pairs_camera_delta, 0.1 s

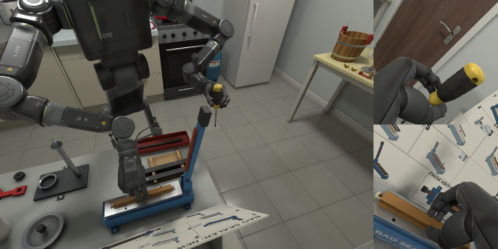R -141 224 604, 8 84 54, 26 50 -82, 13, tips 14 33 124, 24 60 125, 6 61 124, -10 42 56, -22 42 51. L 114 -78 709, -4 81 -58, -100 -2 4, 20, tips 15 -29 124, 23 -63 125, 6 -65 125, -10 -43 56, -22 -42 51. Base. Camera 659, -1 -74 -68

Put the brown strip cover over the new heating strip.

R: position x=+0 y=+3 z=+1 rotation rx=+3.7 ry=-1.0 rz=+0.9 grip=-13 thumb thumb_x=+1 thumb_y=+10 thumb_z=-3 index index_x=-1 index_y=-7 index_z=-2 middle middle_x=+0 middle_y=-5 middle_z=-2 ring ring_x=+0 ring_y=-1 ring_z=+1 little little_x=+0 little_y=+0 little_z=+0 | L: position x=+0 y=+0 z=+0 grip=-14 thumb thumb_x=+2 thumb_y=-17 thumb_z=-5 index index_x=-2 index_y=+7 index_z=-2 middle middle_x=+0 middle_y=+7 middle_z=-2 ring ring_x=+0 ring_y=+0 ring_z=+0 little little_x=+1 little_y=+0 little_z=+0 | base forward=+0 left=+0 turn_left=+0.0
